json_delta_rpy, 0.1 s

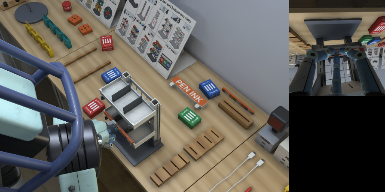R 317 414 996, 64 13 -76, 33 84 42, 12, tips 0 -14 147, 12 7 147, -12 7 147. Base. Camera -11 -186 2062, 39 48 -79, 77 -64 -1

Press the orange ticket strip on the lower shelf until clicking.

{"arm": {"position": {"x": 7.9, "y": 2.8, "z": 7.8}, "rotation": {"roll": -1.8, "pitch": -3.1, "yaw": -1.4}, "grip": 0.09}}
